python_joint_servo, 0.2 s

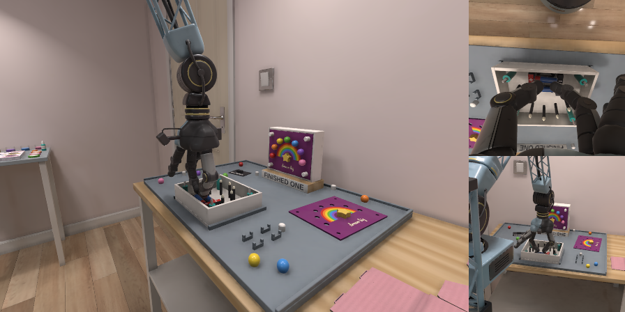R joints 2 47 1 112 0 21 -104, 657 -8 74, 0 2 -100, -22 98 2, 11, tips 0 -19 176, 30 124 157, 0 16 178, -30 124 157. Torso joints 614. Camera 521 -548 280, 39 90 -22, 92 -40 -1
arm.servo_j([0.041, 0.812, 0.023, 1.962, 0.007, 0.369, -1.820])
arm.gripper.move(0.011)
arm.move_thumb(0.000, -0.019, 0.176)
arm.move_index(0.030, 0.124, 0.157)
arm.move_middle(0.000, 0.016, 0.178)
arm.move_ring(-0.030, 0.124, 0.157)
torso.move(0.614)

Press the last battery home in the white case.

arm.servo_j([0.043, 0.830, 0.024, 1.962, 0.005, 0.354, -1.819])
arm.gripper.move(0.012)
arm.move_thumb(0.000, -0.019, 0.175)
arm.move_index(0.030, 0.125, 0.156)
arm.move_ring(-0.030, 0.125, 0.157)
